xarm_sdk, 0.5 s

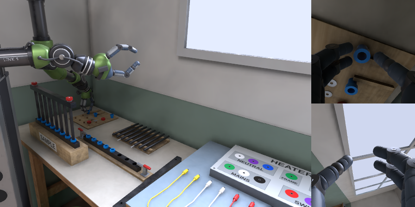R 404 -221 502, 97 0 25, -25 0 97, 30, tips 0 -24 146, 12 23 147, -12 23 147. L 281 521 38, 0 0 -100, 72 69 0, 30, tips 0 24 146, 12 -23 147, -12 -23 147. Base. Camera 191 -1000 619, 34 88 -34, 94 -35 3
right.set_servo_cartesian([403.8, -220.6, 501.9, 75.3, 0.0, 89.8])
right.set_gripper_position(202)
right.move_thumb(0.0, -24.2, 145.7)
right.move_index(11.5, 22.9, 146.7)
right.move_middle(-11.5, 22.9, 146.7)
left.set_servo_cartesian([281.1, 520.8, 38.3, -179.8, 0.0, 133.9])
left.set_gripper_position(204)
left.move_thumb(0.0, 24.5, 145.8)
left.move_index(11.5, -22.9, 146.6)
left.move_middle(-11.5, -23.0, 146.5)
base.move(0.0, 0.0, 0.0)

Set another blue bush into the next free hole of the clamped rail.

right.set_servo_cartesian([403.7, -220.8, 501.9, 75.3, 0.0, 89.8])
right.move_thumb(0.0, -24.5, 145.8)
right.move_index(11.5, 23.2, 146.8)
right.move_middle(-11.5, 23.2, 146.8)
left.set_servo_cartesian([279.7, 520.5, 34.0, -179.8, -0.3, 133.9])
left.set_gripper_position(138)
left.move_thumb(0.0, 17.5, 145.8)
left.move_index(11.5, -16.9, 146.5)
left.move_middle(-11.5, -17.0, 146.5)
